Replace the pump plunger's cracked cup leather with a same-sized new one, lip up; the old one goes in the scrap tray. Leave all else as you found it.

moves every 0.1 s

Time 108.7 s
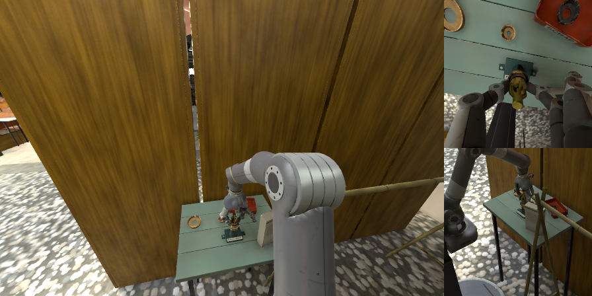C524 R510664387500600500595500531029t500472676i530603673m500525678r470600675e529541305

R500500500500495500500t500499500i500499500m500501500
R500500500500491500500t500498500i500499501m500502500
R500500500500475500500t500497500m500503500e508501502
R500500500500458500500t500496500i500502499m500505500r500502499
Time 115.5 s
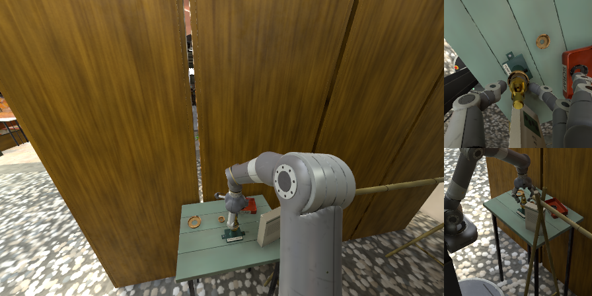C524 R510664387500600500525500597045t500465676i530613666m500533679r470613666e534542306

R500500500500449500500i500510492r500511491
R500500500500449500500i500506495
R500500500500449500500i500504497e513503503
R500500500499449500500r500502498
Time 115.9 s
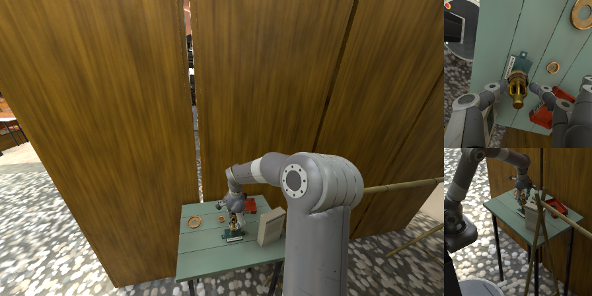C524 R510664387500600501448500585046t500464676i530624658m500533679r470623658e538543307

R501500500499449500500
R500500500500450500500i500501499
R500500500500450500500i500502498
R500500500500449500500
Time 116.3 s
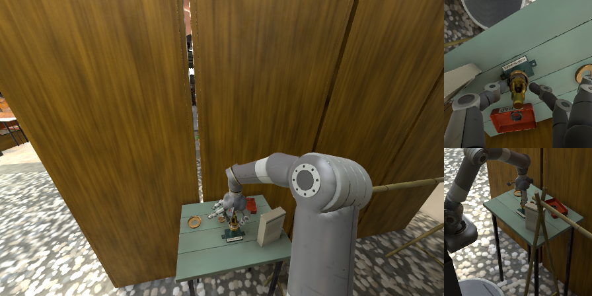C524 R510664387500600500403500523046t500464676i530623659m500533679r470624657e543544308

R500500500500449500500
R500500500500449500500e515505504
R500500500500449500500i500503497
R500500500500450500500
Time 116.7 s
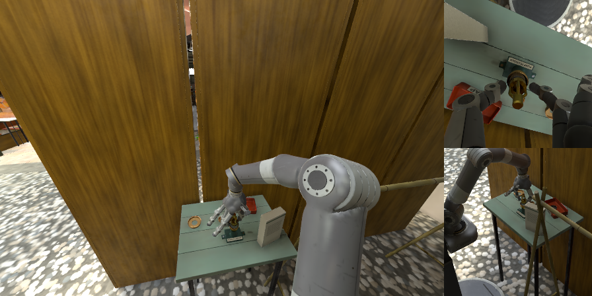C524 R510664387500600500416500446046t500464676i530623659m500533679r470624657e550546310

R500500500500450500500
R500500500500449500500
R500500500500449500500e516509505
R500500500500453500500
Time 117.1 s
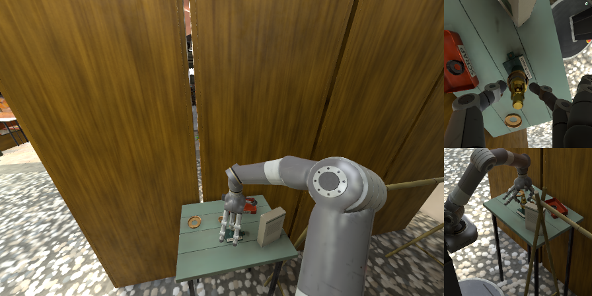C524 R510664387500600500480500402046t500464676i530622659m500533679r470624657e556549311

R500500500500472500500
R500500500500491500500
R500500500
R500500500
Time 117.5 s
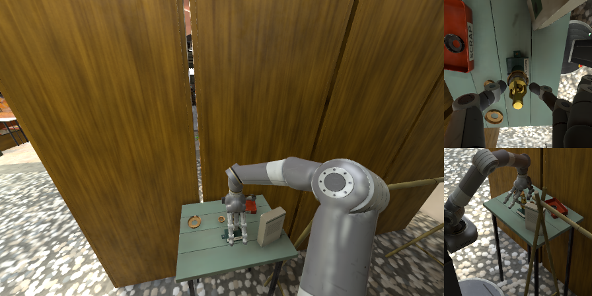C524 R510664387500600500506500400046t500464676i530622659m500533679r470624657e558551312

Rt500505500i500502498m500495500
R500500500500500500500t500513500m500487500
R500500500500499499500m500487500
Rt500513500m500488500
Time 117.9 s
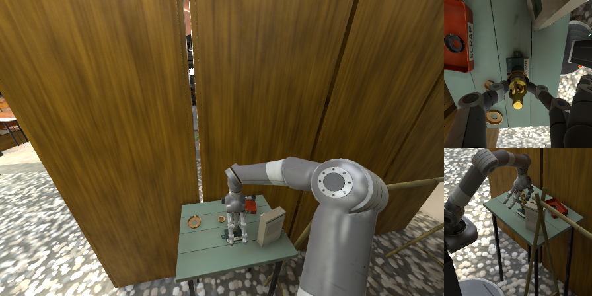C524 R510664387501600500507500400031t500472677i530621660m500526680r470624657e558551312

R500500500500505500500t500503498m500494497r500499501
R500501500500524500500t500507496i500499500m500485493r500496504
R500501500500543500500t500513494i500496504m500477490r500493506
R500500500500551500500t500514495i500493506m500477491r500492506
